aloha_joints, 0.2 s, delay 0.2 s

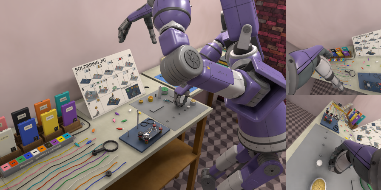R joints 84 94 -114 125 45 -11 13, 282 -306 16, 0 0 -100, 76 65 0, 19, tips 15 29 124, 23 63 125, 6 63 125, -10 41 65. L joints 138 34 -63 98 -97 111 -120, 464 111 541, 0 0 -100, -100 0 0, 96, tips 15 12 123, 21 -106 124, 4 -106 125, -13 -107 122. Torso joints 465. Base. Camera 281 1041 877, 14 -84 -52, -98 -19 3
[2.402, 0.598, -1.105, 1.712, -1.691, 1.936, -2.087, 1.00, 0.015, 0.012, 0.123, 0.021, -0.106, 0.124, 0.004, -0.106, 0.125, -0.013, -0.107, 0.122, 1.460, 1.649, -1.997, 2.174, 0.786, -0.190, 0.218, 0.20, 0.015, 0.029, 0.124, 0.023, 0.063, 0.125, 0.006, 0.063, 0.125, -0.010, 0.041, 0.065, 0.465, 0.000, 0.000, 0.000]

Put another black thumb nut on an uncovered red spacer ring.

[2.401, 0.598, -1.106, 1.710, -1.692, 1.935, -2.089, 1.00, 0.015, 0.012, 0.123, 0.021, -0.106, 0.124, 0.004, -0.106, 0.125, -0.013, -0.107, 0.122, 1.465, 1.650, -1.916, 2.255, 0.858, -0.291, 0.180, 0.04, 0.015, 0.036, 0.122, 0.023, 0.059, 0.124, 0.006, 0.059, 0.123, -0.010, 0.040, 0.060, 0.465, 0.000, 0.000, 0.000]
